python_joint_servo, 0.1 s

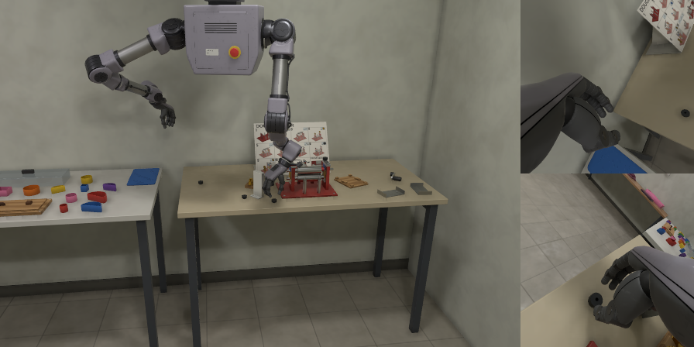R joints -22 -2 86 28 -87 -133, 117 -189 49, 0 0 -100, -57 82 0, 36, tips 15 21 124, 23 73 125, 5 72 125, -11 40 66, -27 38 59. L joints -46 61 126 25 -32 26, 318 385 311, 1 0 -100, -94 34 -1, 31, tips 15 -24 124, 23 -70 125, 5 -70 125, -13 -70 121, -33 -71 109. Torso joints 762. Base. Camera -1744 -383 822, 93 13 -34, 14 -99 0
right.servo_j([-0.389, -0.028, 1.503, 0.488, -1.524, -2.314])
right.gripper.move(0.036)
right.move_thumb(0.015, 0.021, 0.124)
right.move_index(0.023, 0.073, 0.125)
right.move_middle(0.005, 0.072, 0.125)
right.move_ring(-0.011, 0.040, 0.066)
right.move_little(-0.027, 0.038, 0.059)
left.servo_j([-0.799, 1.073, 2.198, 0.431, -0.561, 0.449])
left.gripper.move(0.031)
left.move_thumb(0.015, -0.024, 0.124)
left.move_index(0.023, -0.070, 0.125)
left.move_middle(0.005, -0.070, 0.125)
left.move_ring(-0.013, -0.070, 0.121)
left.move_little(-0.033, -0.071, 0.109)
torso.move(0.762)
base.move(0.000, 0.000, 0.000)

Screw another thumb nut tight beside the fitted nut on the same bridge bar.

right.servo_j([-0.382, -0.029, 1.487, 0.485, -1.516, -2.316])
right.move_thumb(0.015, 0.022, 0.124)
right.move_index(0.023, 0.072, 0.125)
right.move_middle(0.005, 0.073, 0.125)
right.move_ring(-0.011, 0.040, 0.065)
left.servo_j([-0.799, 1.075, 2.197, 0.432, -0.559, 0.450])
left.move_index(0.022, -0.070, 0.125)
left.move_middle(0.005, -0.069, 0.125)
left.move_ring(-0.012, -0.070, 0.121)
